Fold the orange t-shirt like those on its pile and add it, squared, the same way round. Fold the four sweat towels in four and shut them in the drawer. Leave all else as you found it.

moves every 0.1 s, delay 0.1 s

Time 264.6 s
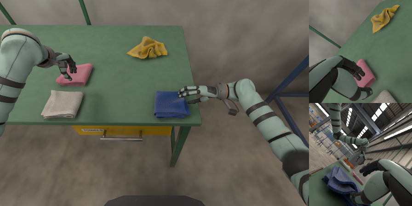C553 R535618342430571503429430503053t509518604i517583606m504583605e598599272 L420598357500600500501500400028t513481605i518440605m503440605e393587273 E500545

R511479498500500489500
R506479499499500491500
R503484499499499494500
R501492499
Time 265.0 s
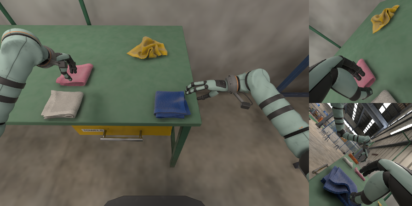C553 R540610342440580502420440503053t509518604i517583606m504583605e604592273 L420598357500600500501500400028t513481605i518440605m503440605e393587273 E500545

hold
hold
R500496501500503499500t504500500i500496500m500496500 L505497502501501500500
R500494504500506498500i500491500m500490500 L510497505501503500500
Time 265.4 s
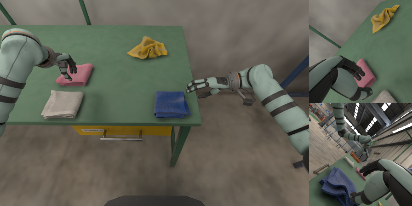C553 R540609342442581502419442503053t509518604i517583606m504583605e604592273 L420598357500600500501500400028t513481605i518440605m503440605e393587274 E500545

R501493506499508497500i500489500m500488500 L514497508501504500500
R501492508498509497500i500490500m500488500 L516497509501504500500
R500490509499511496500i500490500m500488500 L519497511502505499500
R500489510499512495500i500489500m500489500 L521498512502507499500
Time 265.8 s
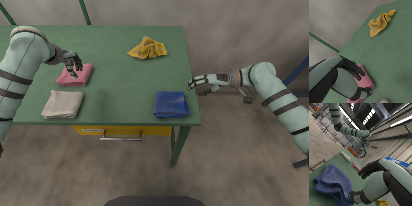C553 R540606346446584508417446515040t513518604i517571606m504570605e607590273 L427598362500600501494501400028t513481605i518440605m503440605e397586278 E500545

R499490512498514495500t500501500i500499500m500499500 L523497513502507500500
R498490514498515495500t501513498i500494499m500498499 L525497515502507500500
R498490515498515494500t500498500i500498499 L526497515502508499500
R498491516498516494500t500506499i500491499m500494499 L525497514503508499500
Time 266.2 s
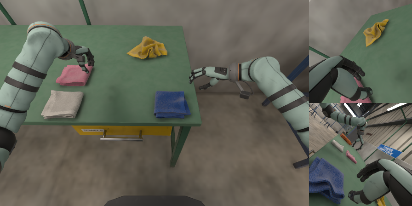C553 R540603352456589515418454535028t513523604i517564605m504565605e609585275 L437597369501600504483504401028t513481605i518440605m503440605e404585285 E500545

R497492516498516494500t499494501i500499500m500499500 L524498513503508500500
R496493516498516494500t499500500 L524498512502508500500
R496495516498516494500t500495501i500501501m500500501 L523498511502508499500
R496496516497516495500 L523498511503508499500
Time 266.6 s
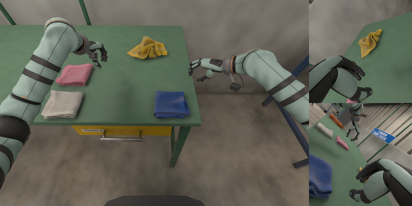C553 R539600360469593521426463556028t513521604i517561605m504562605e609579279 L448597375502600506471507405028t513481605i518440605m503440605e411583290 E500545

R495497517496516496500 L523499511503507499500
R495498517495516496500t500499500 L522500510502507499500
R495498518495516497500 L522501510502508499500
R494498518496516498500 L521501510502507499500
